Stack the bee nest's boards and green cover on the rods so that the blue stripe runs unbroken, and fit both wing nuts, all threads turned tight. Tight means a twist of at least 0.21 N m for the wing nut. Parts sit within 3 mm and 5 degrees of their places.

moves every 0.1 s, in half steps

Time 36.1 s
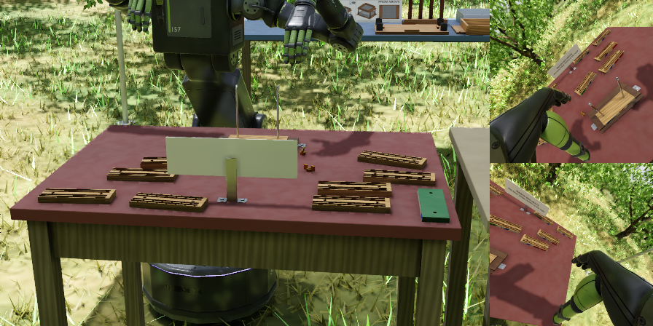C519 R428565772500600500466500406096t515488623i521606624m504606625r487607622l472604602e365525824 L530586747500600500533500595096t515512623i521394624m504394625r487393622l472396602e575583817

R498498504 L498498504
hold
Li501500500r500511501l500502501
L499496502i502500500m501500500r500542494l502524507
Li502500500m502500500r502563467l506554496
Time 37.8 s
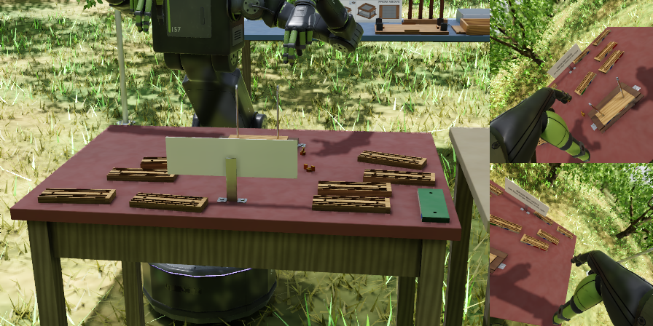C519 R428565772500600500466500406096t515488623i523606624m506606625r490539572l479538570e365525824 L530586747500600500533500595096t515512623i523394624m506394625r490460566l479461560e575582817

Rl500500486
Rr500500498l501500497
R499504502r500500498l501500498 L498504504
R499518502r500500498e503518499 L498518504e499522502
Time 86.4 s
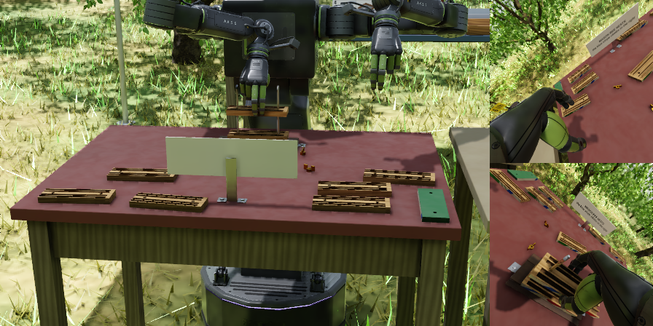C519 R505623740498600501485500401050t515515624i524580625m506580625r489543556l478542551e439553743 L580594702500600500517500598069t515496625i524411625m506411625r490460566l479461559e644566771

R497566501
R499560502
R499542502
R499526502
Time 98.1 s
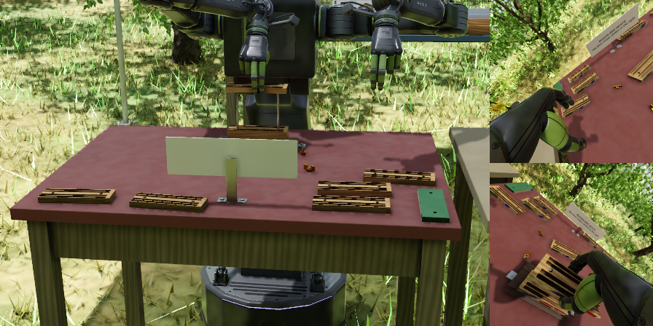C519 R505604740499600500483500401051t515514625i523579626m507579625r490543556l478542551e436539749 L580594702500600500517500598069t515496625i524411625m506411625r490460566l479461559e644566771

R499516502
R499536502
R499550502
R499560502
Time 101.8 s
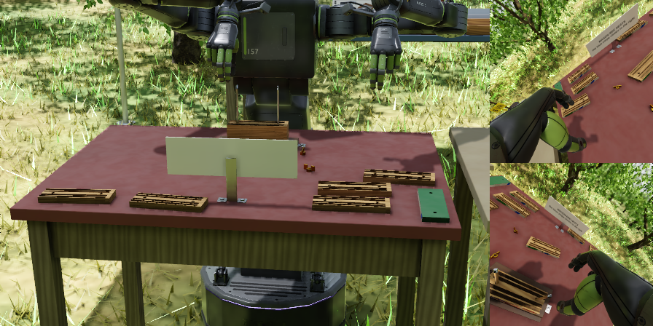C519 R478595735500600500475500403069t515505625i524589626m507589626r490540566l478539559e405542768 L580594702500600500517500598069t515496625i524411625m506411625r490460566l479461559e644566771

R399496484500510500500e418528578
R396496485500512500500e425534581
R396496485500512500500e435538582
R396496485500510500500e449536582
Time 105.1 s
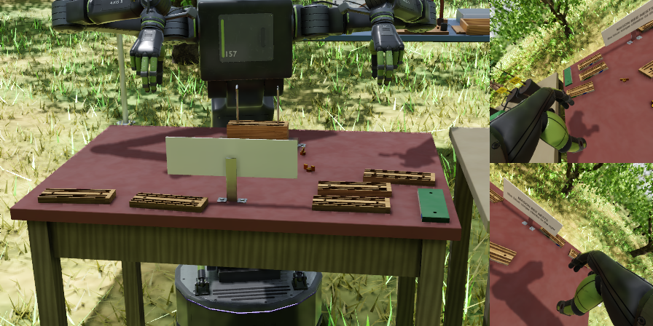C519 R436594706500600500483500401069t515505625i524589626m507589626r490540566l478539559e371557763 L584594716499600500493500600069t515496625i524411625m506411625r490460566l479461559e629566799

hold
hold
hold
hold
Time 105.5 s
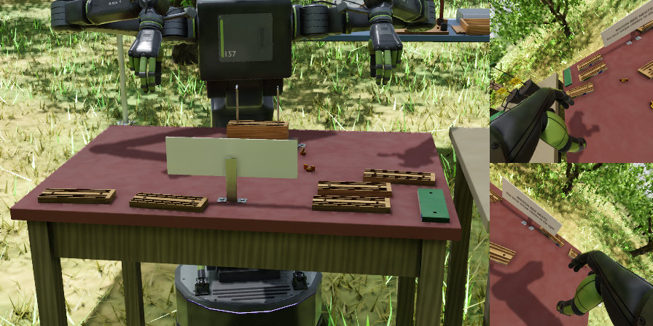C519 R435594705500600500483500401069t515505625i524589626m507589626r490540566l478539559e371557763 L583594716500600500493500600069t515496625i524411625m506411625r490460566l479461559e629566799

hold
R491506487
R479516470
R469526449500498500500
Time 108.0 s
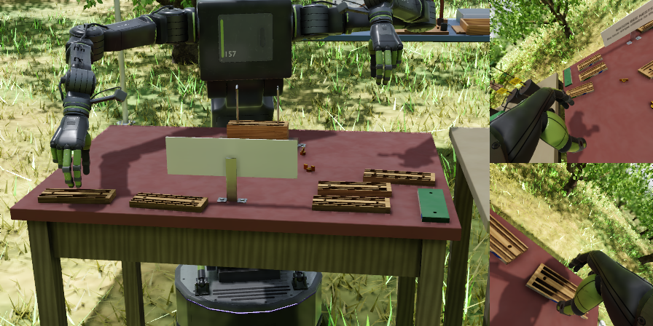C519 R396634642500600500489500401069t515505625i524589626m507589626r490540566l478539559e387572740 L583594716500600500493500600069t515496625i524411625m506411625r490460566l479461559e629566799

R496512505
R493528505
R493540505
R497540505
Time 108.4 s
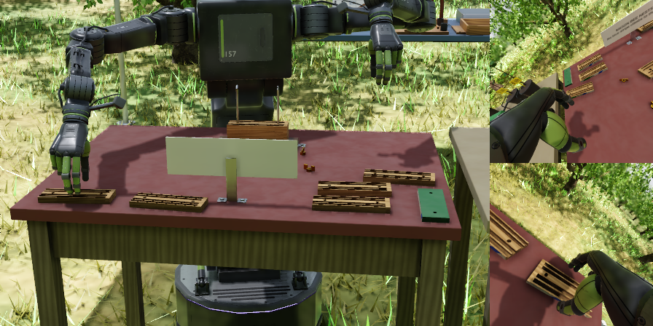C519 R395639642500600500489500401069t515505625i524589626m507589626r490540566l478539559e387575740 L583594716500600500493500600069t515496625i524411625m506411625r490460566l479461559e629566799

R498534504
R499522502
R501510503
hold
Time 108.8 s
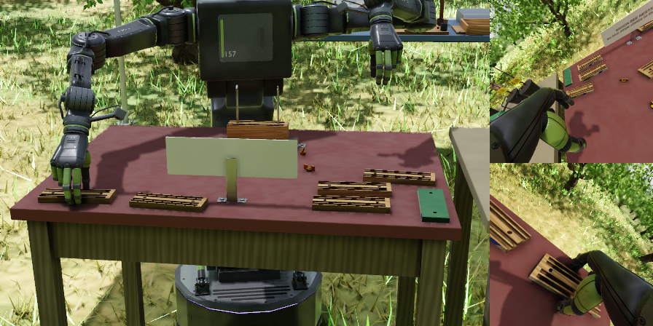C519 R395645643500600500489500401069t515505625i524589626m507589626r490540566l478539559e388577740 L583594716500600500493500600069t515496625i524411625m506411625r490460566l479461559e629566799

hold
hold
Rt500510500i500490500m500488500
hold
Rt500510500i500491500m500494500
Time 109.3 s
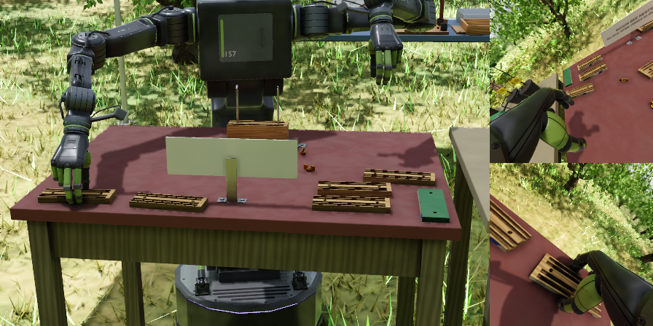C519 R395645643500600500489500401055t515511625i524581626m507581626r490540566l478539559e388577740 L583594716500600500493500600069t515496625i524411625m506411625r490460566l479461559e629566799

Rt500498500i500495500
Rt501510499i500495499m499493498r500500499l501500499
Rt502525496i499489498m499486496r500500497l501500497
Rt503537491i498484497m499482495
Rr500500497l501500497
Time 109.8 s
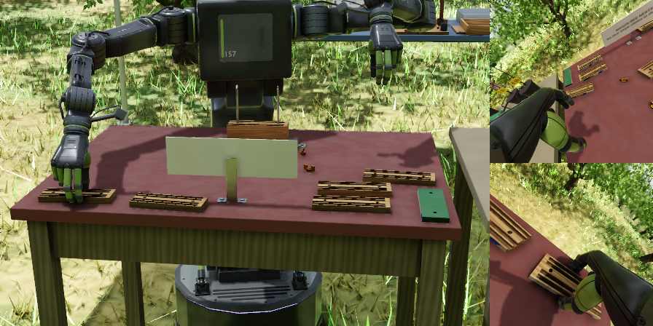C519 R395645643500600500489500401050t515513625i523579625m506578625r490540563l479539557e388577740 L583594716500600500493500600069t515496625i524411625m506411625r490460566l479461559e629566799

R499486502t502537490i499481496m500481495r500500497l501501498
R499466502t502534492i499482497l501501498
R511446510t501530493i499484497m500483496r500500497l500500498
R532436527t501525495i499487498m500486497l500500498
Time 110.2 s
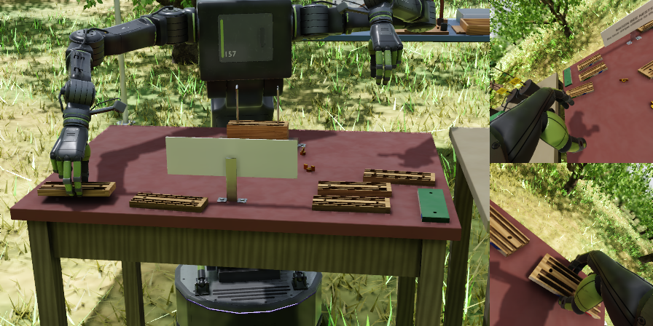C519 R396639643500600500489500401050t515513625i524578625m506578625r490540560l479540554e386575741 L583594716500600500493500600069t515496625i524411625m506411625r490460566l479461559e629566799

R551438545t500519497i499491499m500489498r500501497l500500498
R567450559t500515498i499493499m500491498l500501498e473466527 Le501502498
R577460566t500512499i499494500m499493499r499501498
R580466568i500495500r499501498l500501499
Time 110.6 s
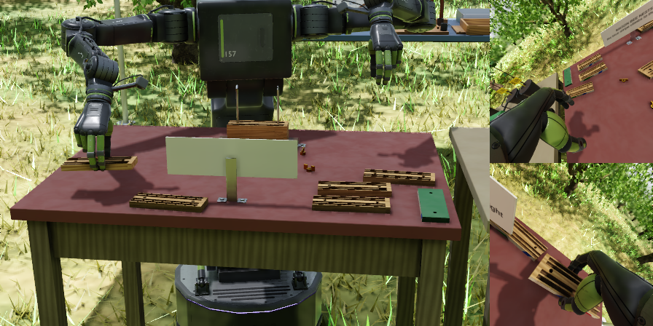C519 R410628655500600499489499401051t515512625i524578625m507578626r490541558l479541552e380568747 L583594716500600500493500600069t515496625i524411625m506411625r490460566l479461559e629566799

R583470567502502501500t501517498i500493499m500491498
R583470567t501523496i499490498m500489497r500501499l500501499
R582470569t502524496i499489498m500488497r500501499
R580470568t502525496e508480493
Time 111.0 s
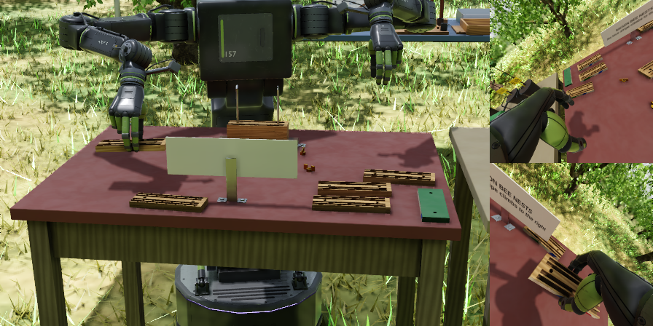C519 R428621669499600499487499401051t515512624i524578625m507578626r490542556l478542551e379565749 L583594716500600500493500600069t515496625i524411625m506411625r490460566l479461559e629566799

R582468569m499487497
R582470569503502499500t502524496r500501500
R583472567
R583470567t501523496m500488497
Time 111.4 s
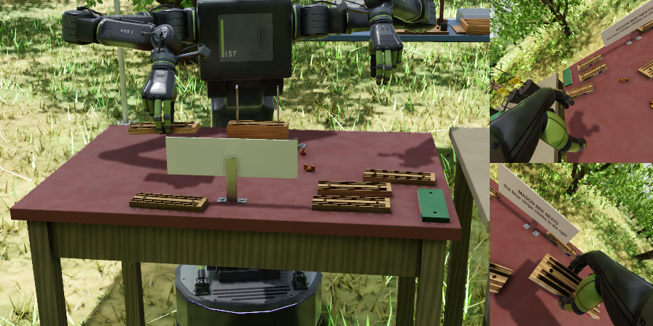C519 R447615683500600500486500401050t515512625i524578625m506578626r490543556l478542551e383561745 L583594716500600500493500600069t515496625i524411625m506411625r490460566l479461559e629566799

R582470569e542474465
R580470568e549466464
R580470568500502500500
R580470568
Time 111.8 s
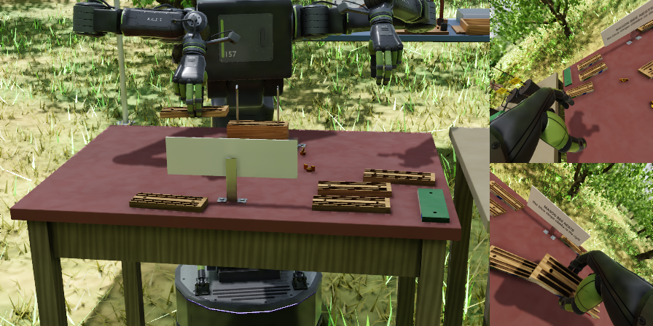C519 R465609698500600499486499401051t515512624i524578625m506578626r490543556l478542551e393555737 L583594716500600500493500600069t515496625i524411625m506411625r490460566l479461559e629566799

R580470568
R580470568502500501500
R579470570e594462468
R579470570e596444480
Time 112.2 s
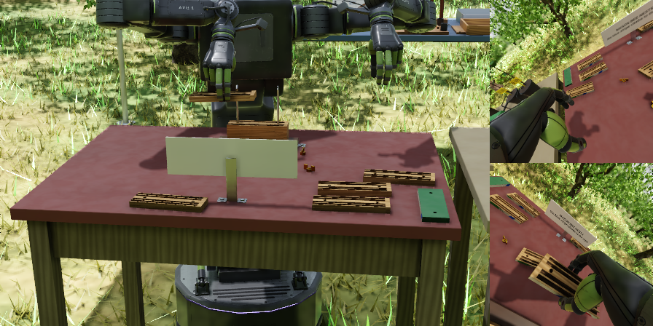C519 R484602712500600500485500401051t515512624i524578625m506578626r490543556l478542551e412548728 L583594716500600500493500600069t515496625i524411625m506411625r490460566l479461559e629566799

R577470566e598432495
R574472563500502500500e598426508
R560476554e583444512
R543482539e558470508
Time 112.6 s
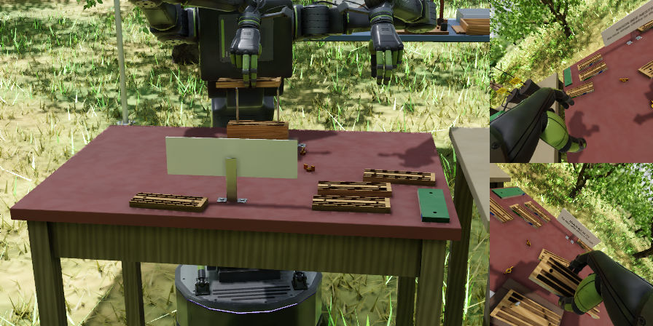C519 R500596725499600499484499401051t515512624i524578625m506578626r490543556l478542551e433534729 L584594716500600500493500600069t515496625i524411625m506411625r490460566l479461559e629566799

R523488522
R506494510
hold
hold
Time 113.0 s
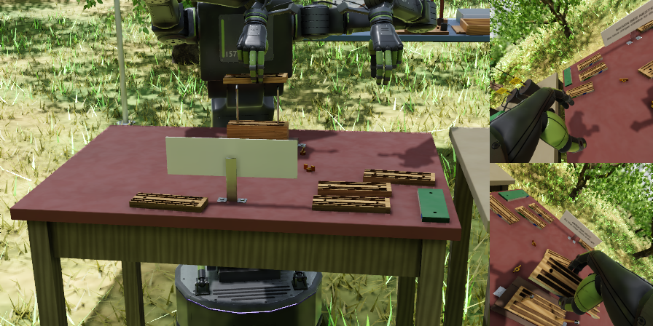C519 R504595728500600500484500401051t515512624i524578625m506578626r490543556l478542551e437532729 L583594716500600500493500600069t515496625i524411625m506411625r490460566l479461559e629566798

hold
R501500516
R502500532501502503500e523478511
R503502544e533462523
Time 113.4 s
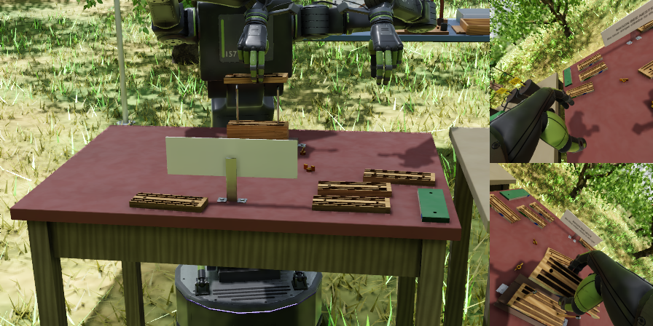C519 R504595731499600500484500401051t515512624i524578625m506578626r490543556l478542551e439530730 L583594716500600500493500600069t515496625i524411625m506411625r490460566l479461559e629566798

R503504548498502504500e537468520
R502512537
R499518520
R498518508
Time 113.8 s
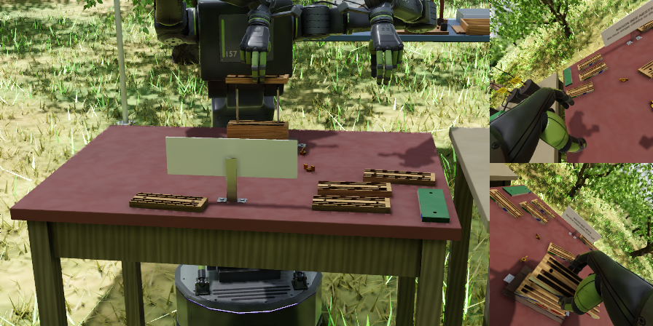C519 R505598739497600499483499401051t515512624i524578625m506578626r490543556l478542551e446527732 L584594716500600500493500600069t515496625i524411625m506411625r490460566l479461559e629566798

R498516504
R497514501
R497510501
R499504502
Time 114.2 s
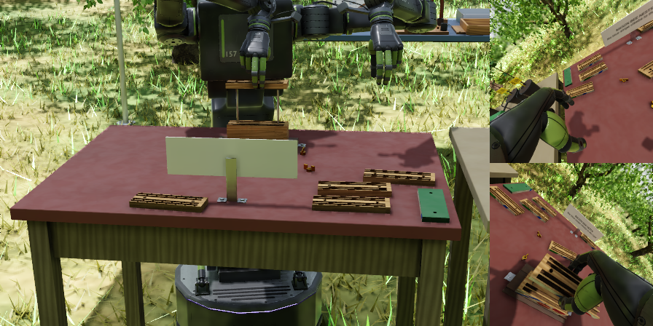C519 R505602739497600500483499401051t515512624i524578625m506578626r490543556l478542551e447529732 L583594716500600500493500600069t515496625i524411625m506411625r490460566l479461559e629566798

hold
R497498501
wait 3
R496498503
hold
hold
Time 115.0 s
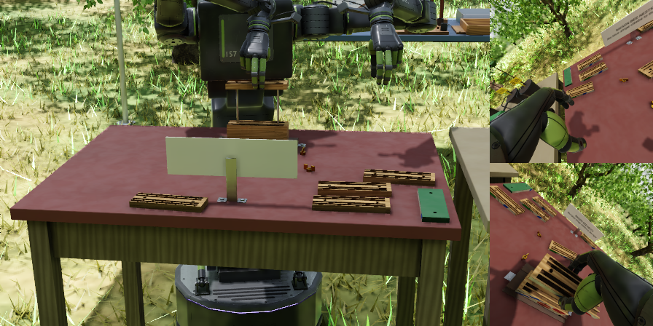C519 R505602739497600500483499401051t515512624i524578625m506578626r490543556l478542551e447529731 L583594716500600500493500600069t515496625i524411625m506411625r490460566l479461559e629566798

hold
R497498501
R497502501
R497510501
R497514501
R496508503
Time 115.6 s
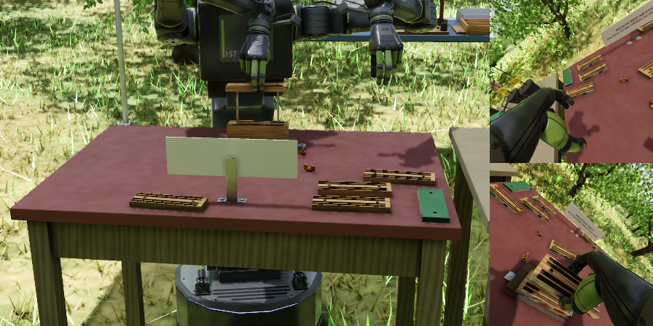C519 R505604739497600499483499401050t515512624i524578625m506578626r490543556l478542551e448530731 L583594716500600500493500600069t515496625i524411625m506411625r490460566l479461559e629566798

hold
R499500502
hold
R497502501
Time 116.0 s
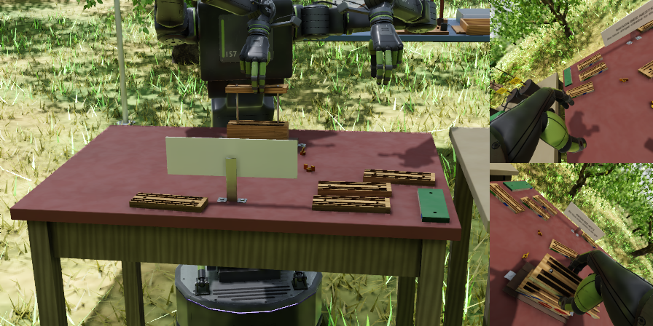C519 R505605739497600500483499401050t515512624i524578625m506578626r490543556l478542551e448530731 L583594716500600500493500600069t515496625i524411625m506411625r490460566l479461559e629566798

R497518501
R497538501t502523497i498490499
R499558502
R497568501e527554477
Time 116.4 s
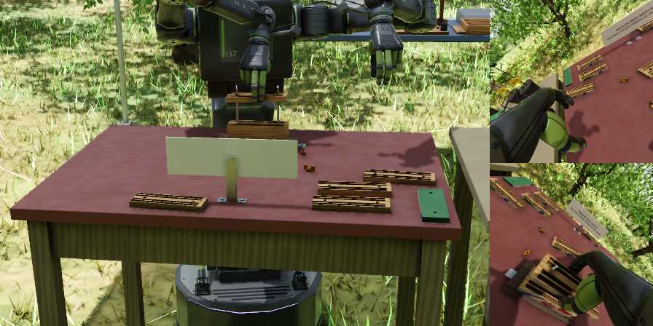C519 R505613739497600500483499401051t515512625i523578626m506578626r490543556l478542551e451534729 L583594716500600500493500600069t515496625i524411625m506411625r490460566l479461559e629566798

R497568501e519578469
R497562501e512588470
R497546501e509568482
R499528502e505544489
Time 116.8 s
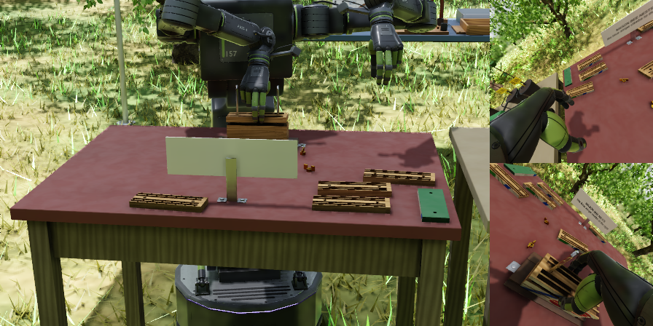C519 R505626739497600500483499401051t515512625i523578626m506578626r490543556l478542551e454551723 L583594716500600500493500600069t515496625i524411625m506411625r490460566l479461559e629566798

R499512502e503524495
hold
Rt501522497i500490499
hold
Rt501516498i500493499m500491498
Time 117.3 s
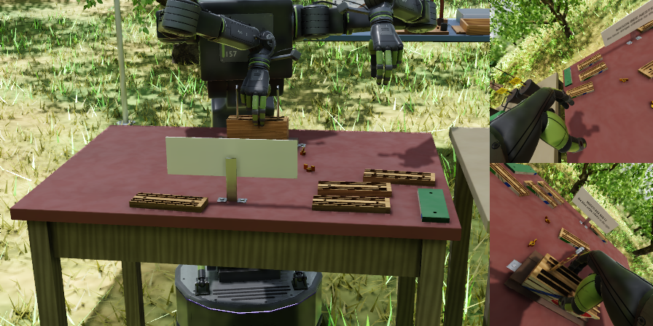C519 R505628739497600500483499401051t515512625i524578626m506578626r490543556l478542551e454554722 L583594716500600500493500600069t515496625i524411625m506411625r490460566l479461559e629566798

Rt500506500i499498500m500497500e499508497
Rt500499500i499501500m500501500
Rt500497500i499503500m500503500e501508498
Rt500495500i500505500m500505500
